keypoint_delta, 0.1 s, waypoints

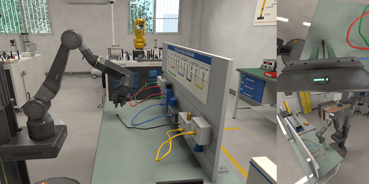R -130 475 1191, -25 78 57, 92 0 40, 28. Base. Camera 570, 0 31 95, 100 0 0

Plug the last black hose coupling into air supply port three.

R495519511499500499499500500 B500500500
